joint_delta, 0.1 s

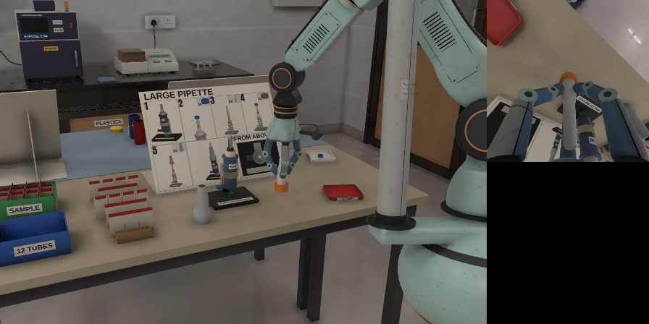R joints -51 26 110 -13 38 -57, 269 364 98, 1 1 -100, -47 88 0, 17, tips 0 -15 146, 15 9 146, -15 9 146. Torso joints 220. Base. Camera -902 531 555, 94 -5 -35, -5 -100 1

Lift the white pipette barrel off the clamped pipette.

R505532507487460511485t500512494i485490492m515491492 B500500500
